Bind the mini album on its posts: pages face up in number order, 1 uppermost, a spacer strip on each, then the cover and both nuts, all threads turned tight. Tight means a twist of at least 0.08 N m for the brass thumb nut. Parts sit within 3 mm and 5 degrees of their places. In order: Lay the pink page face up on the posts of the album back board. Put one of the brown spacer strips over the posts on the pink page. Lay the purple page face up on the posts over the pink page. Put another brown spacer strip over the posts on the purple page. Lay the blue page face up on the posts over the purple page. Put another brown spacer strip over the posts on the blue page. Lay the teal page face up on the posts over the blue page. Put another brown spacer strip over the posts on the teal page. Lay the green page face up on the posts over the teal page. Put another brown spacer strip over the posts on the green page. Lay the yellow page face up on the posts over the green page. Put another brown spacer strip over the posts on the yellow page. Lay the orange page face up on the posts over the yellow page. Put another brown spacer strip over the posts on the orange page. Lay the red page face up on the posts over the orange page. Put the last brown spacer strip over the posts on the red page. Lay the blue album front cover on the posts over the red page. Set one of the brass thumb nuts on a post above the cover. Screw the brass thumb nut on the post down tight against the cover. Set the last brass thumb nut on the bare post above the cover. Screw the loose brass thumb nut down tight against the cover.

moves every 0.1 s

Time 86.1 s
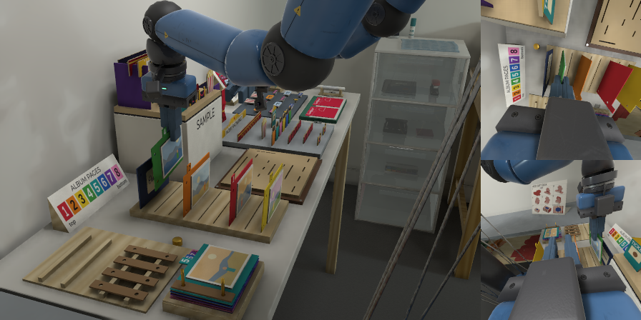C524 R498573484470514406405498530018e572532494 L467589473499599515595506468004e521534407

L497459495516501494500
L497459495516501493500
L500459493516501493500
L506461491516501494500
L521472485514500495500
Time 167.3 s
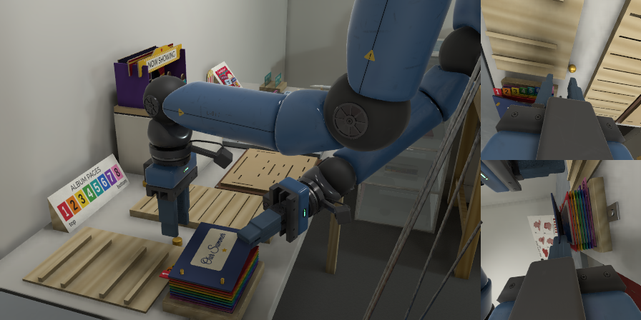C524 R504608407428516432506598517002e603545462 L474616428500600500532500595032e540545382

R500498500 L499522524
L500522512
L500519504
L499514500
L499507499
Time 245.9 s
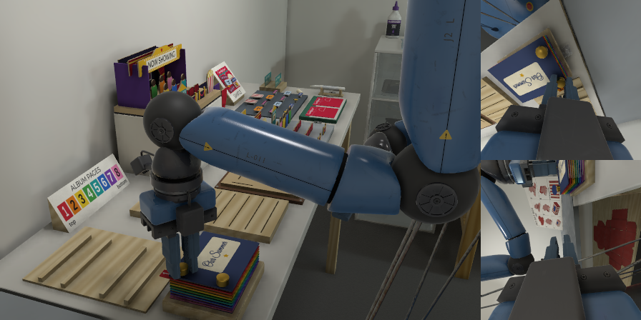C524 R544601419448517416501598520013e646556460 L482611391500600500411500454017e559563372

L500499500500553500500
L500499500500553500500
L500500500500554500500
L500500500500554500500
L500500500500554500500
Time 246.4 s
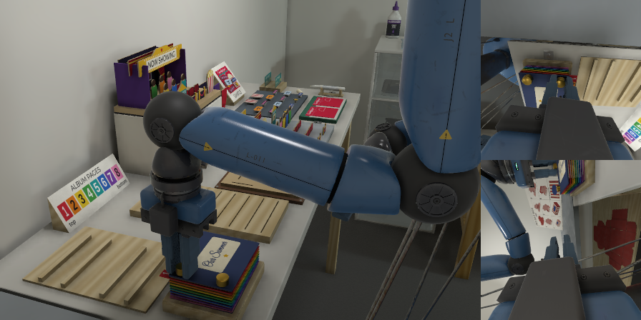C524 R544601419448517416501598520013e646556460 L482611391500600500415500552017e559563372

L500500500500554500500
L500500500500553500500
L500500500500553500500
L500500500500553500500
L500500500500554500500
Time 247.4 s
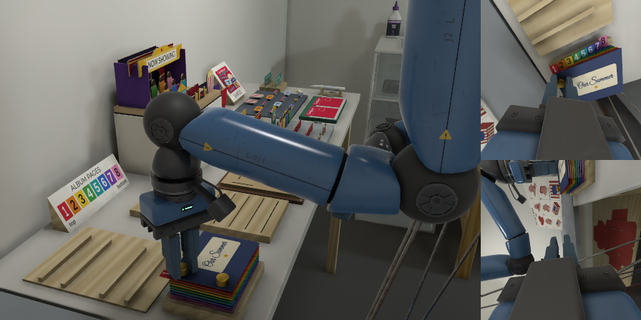C524 R544601419448517416501598520013e646556460 L482611391500600500586500551017e559563372

L500500500500553500500
L500500500500553500500
L500500500500554500500
L500500500500554500500
L500500500500553500500
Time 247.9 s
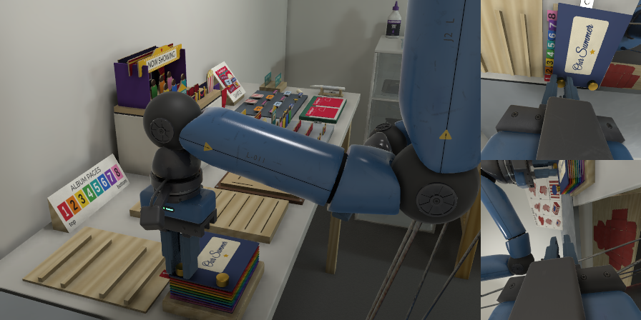C524 R544601419448517416501598520013e646556460 L482611391500600500588500452017e559563372

L500500500500553500500
L500500500500553500500
L500500500500554500500
L500500500500554500500
L500500500500541500500
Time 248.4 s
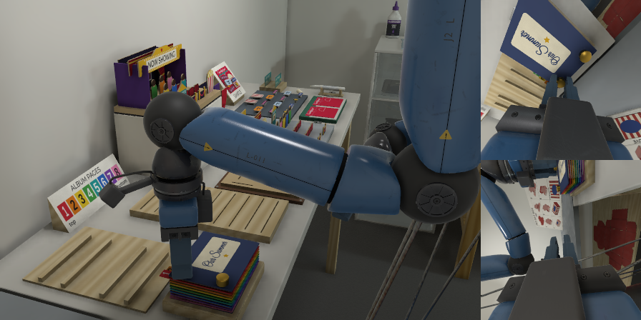C524 R544601419448517416501598520013e646556460 L482611391500600500508500400017e559563372

L500500500500519500500
L500500500500505500500
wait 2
L500500500500500500510
L500500500500500500508
hold
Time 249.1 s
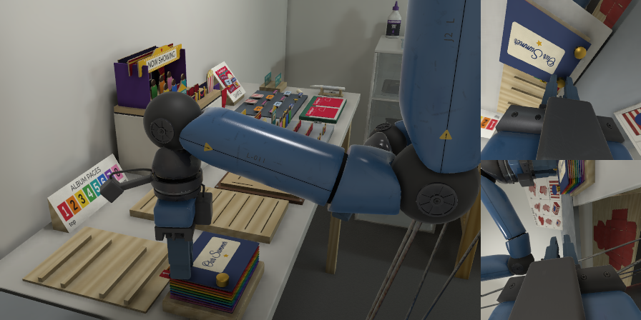C524 R544601419448517416501598520013e646556460 L482611391500600500498500400023e559563372

hold
L500499500500487500500
L501499500500466500500
L500500500500452500500
L500500500500447500500
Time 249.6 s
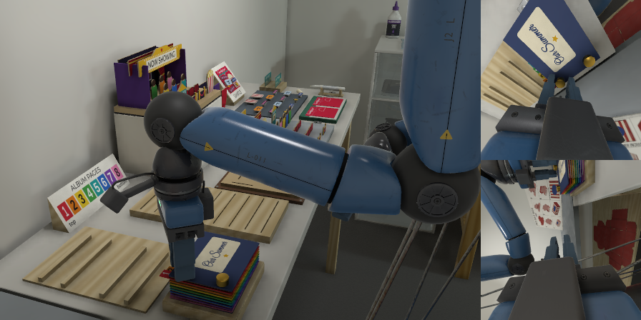C524 R544601419448517416501598520013e646556460 L482611391500600500541500409025e559563372

L500500500500446500500
L500500500500446500500
L500500500500447500500
L500499500500447500500
L500499500500446499500
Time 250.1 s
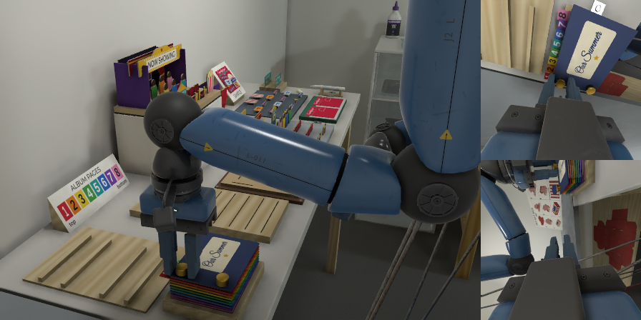C524 R544601419448517416501598520013e646556460 L482611391500600500599500488025e559563372

L500500500500446499500
L500500500500447500500
L500500500500447500500
L500500500500447500500
L500500500500446500500
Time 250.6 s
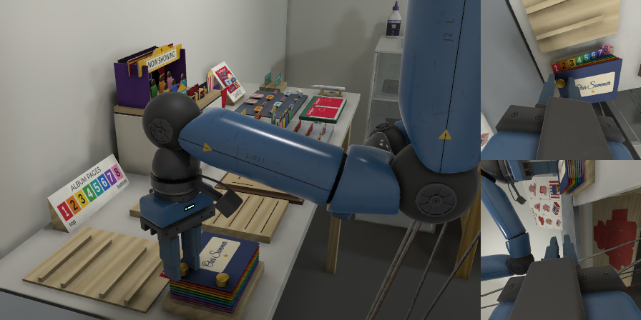C524 R544601419448517416501598520013e646556460 L482611391500600500561500579025e558563372

L501500500500446500500
L500500500500447500500
L500499500500447500500
L500499500500446500500
L500500500500446500500
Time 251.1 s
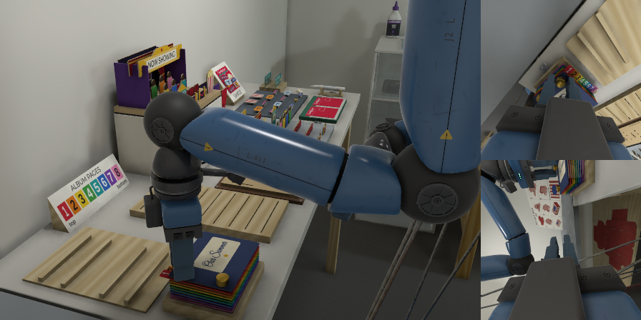C524 R544601419448517416501598520013e646556460 L482611391500600500464500593025e559563372

L500500500500447500500
L500500500500447500500
L500500500500447500500
L500500500500446500500
L500499500500446500500
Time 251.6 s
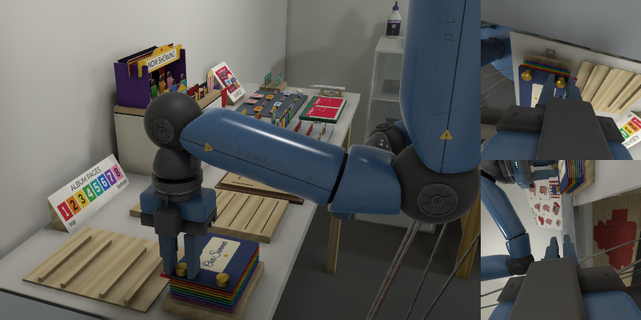C524 R544601419448517416501598520013e646556460 L482611391500600500401500517025e559563372

L500499500500447500500
L500500500500447500500
L500500500500446500500
L500500500500446500500
L500500500500459500500
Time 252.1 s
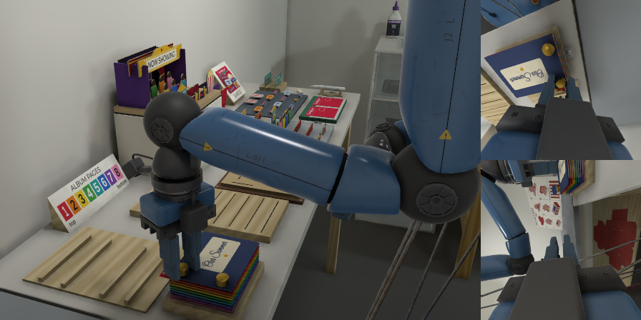C524 R544601419448517416501598520013e646556460 L482611391500600500435500424025e559563372

L500500500500481500500
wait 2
L500499500500500500484
hold
L500500500
hold
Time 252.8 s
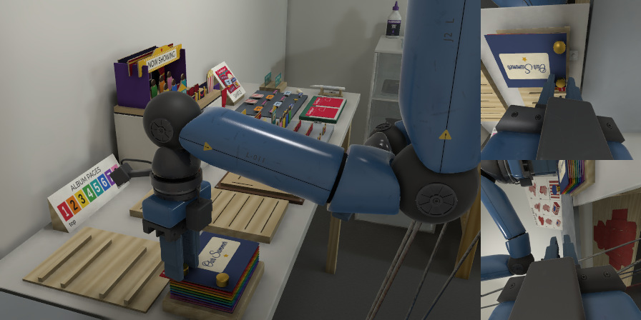C524 R544601419448517416501598520013e646556460 L482611391500600500448500414020e559563372

hold
hold
L500500500500512500500
L500500500500534500500
L500500500500549500500
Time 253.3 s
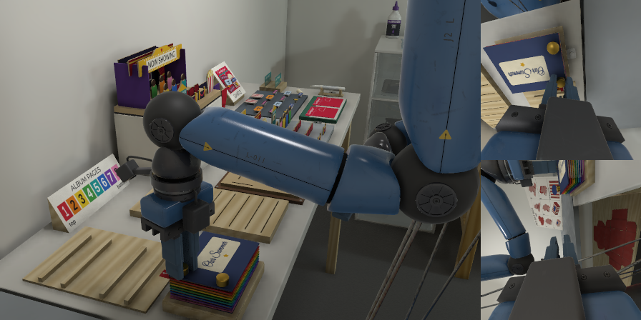C524 R544601419448517416501598520013e646556460 L482611391500600500429500429018e559563372

L500500500500553500500
L500500500500554500500
L500500500501554500500
L500500500501553500500
L500500500500553500500
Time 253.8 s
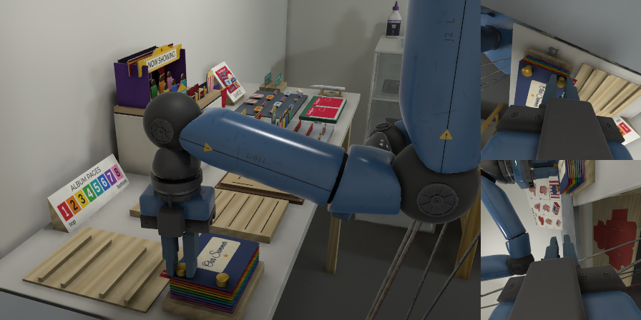C524 R544601419448517416501598520013e646556460 L482611391500600500403500524018e559563372

L500500500500554500500
L500500500500554500500
L500500500500553500500
L500500500500553500500
L500500500500554500500
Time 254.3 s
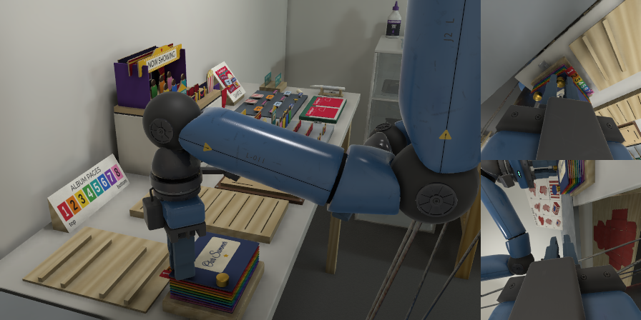C524 R544601419448517416501598520013e646556460 L482611391500600500470500595018e558563372

L500500500500554500500
L500500500500553500500
L500500500500553500500
L500500500500553500500
L500500500500554500500
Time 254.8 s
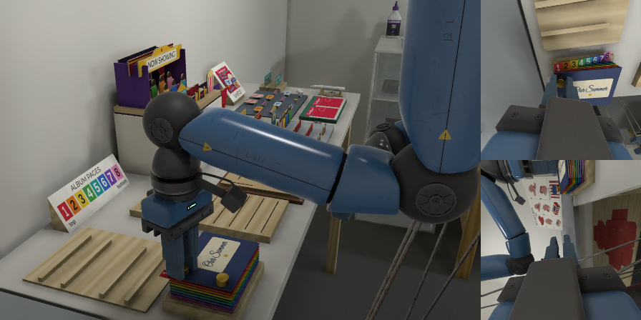C524 R544601419448517416501598520013e646556460 L482611391500600500566500575018e558563372

L500500500501554500500
L500500500501553500500
L500500500500553500500
L500500500500554500500
L500500500500554500500
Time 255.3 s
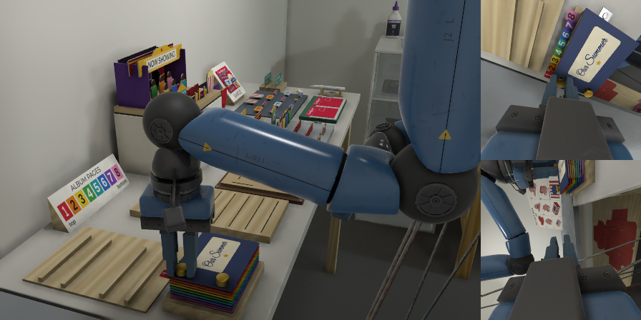C524 R544601419448517416501598520013e646556460 L482611391500600500598500482018e558563372

L500500500500553500500
L500500500500553500500
L500500500500554500500
L500500500500554500500
L500500500500554500500
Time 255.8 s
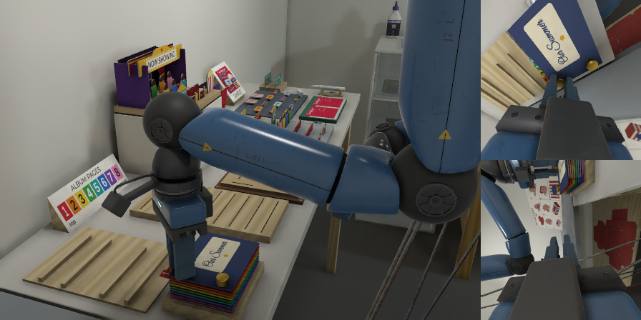C524 R544601419448517416501598520013e646556460 L482611391500600500535500406018e558563372

L501500500500541500500
L501500500500519500500
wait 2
L500500500500500500510
L500500500500500500507
hold
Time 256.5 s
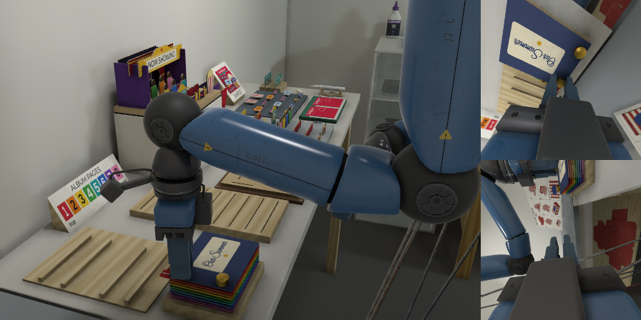C524 R544601419448517416501598520013e646556460 L482611391500600500498500400018e559563372

hold
hold
hold
L500500500500496500500
L500500500500477500500
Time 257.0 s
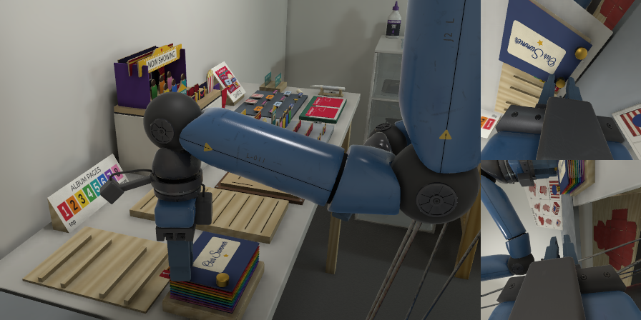C524 R544601419448517416501598520013e646556460 L482611391500600500506500400025e559563372

L500500500500457500500
L500499500500449500500
L500499500500447500500
L500500500500446500500
L500500500500446500500
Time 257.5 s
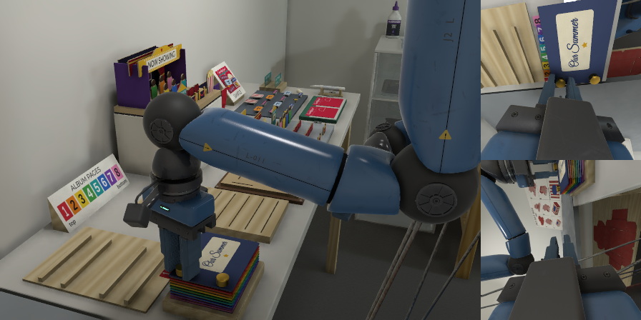C524 R544601419448517416501598520013e646556460 L482611391500600500587500450025e559563372

L500500500500447500500
L500500500500447500500
L501500500500446500500
L501500500500446500500
L500499500500447500500
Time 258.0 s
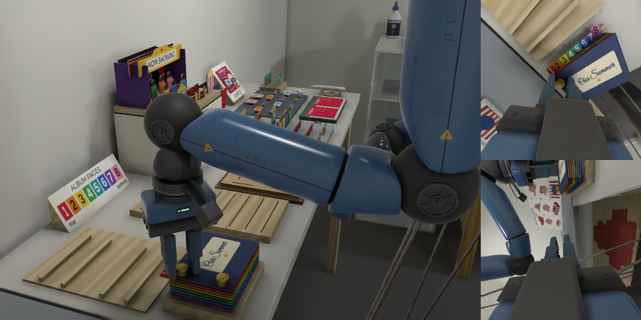C524 R544601419448517416501598520013e646556460 L482611391500600500588500548025e559563372

L500499500500447500500
L500500500500447500500
L500500500500447500500
L500500500500446500500
L500500500500446500500
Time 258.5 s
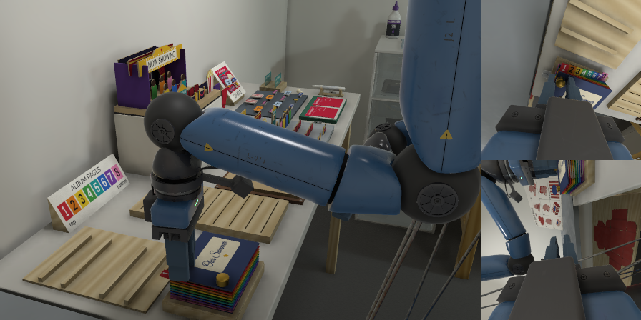C524 R544601419448517416501598520013e646556460 L482611391500600500504500600025e559563372

L500500500500447500500
L500499500501447500500
L500499500501446500500
L500500500500446500500
L500500500500447500500
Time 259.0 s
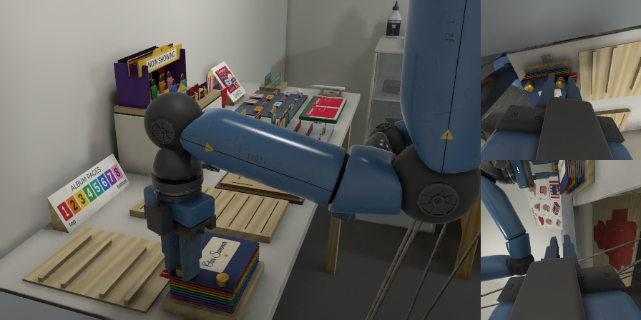C524 R544601419448517416501598520013e646556460 L482611391500600500416500555025e559563372

L500500500500447500500
L500500500500447500500
L500500500500447500500
L500499500500446500500
L500499500500446500500
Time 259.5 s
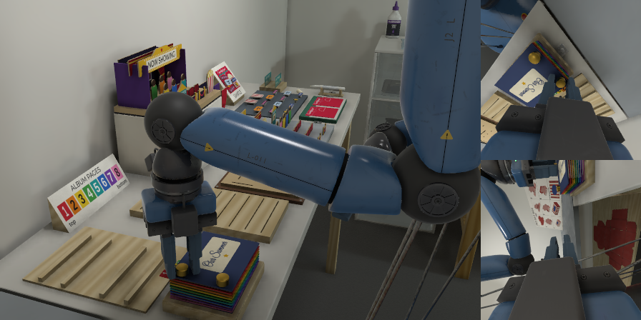C524 R544601419448517416501598520013e646556460 L482611391500600500410500457025e559563372

L500500500500447500500
L500500500500450500500
L500500500500469500500
hold
L500500500500499500500
